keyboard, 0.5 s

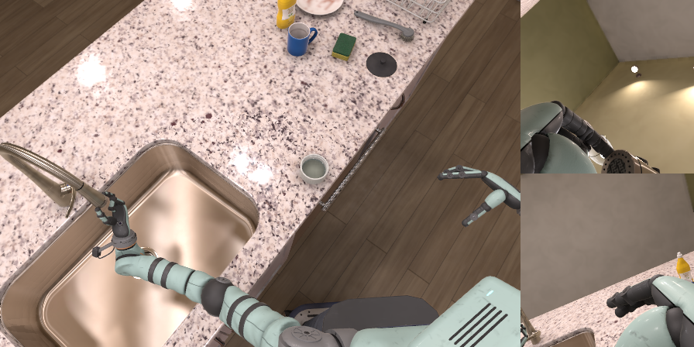R 386 736 268, -89 38 -26, -31 -8 95, 81, tips 13 -10 103, 18 89 104, 3 90 105. L -396 953 337, -26 -96 11, -18 -7 -98, 19, tips 12 -17 104, 12 -59 105, 6 -38 53. Camera 1190, 0 92 40, 100 0 0

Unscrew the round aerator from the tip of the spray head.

L> r2 q1 z2 thumb -3 23 6 index -3 -22 7
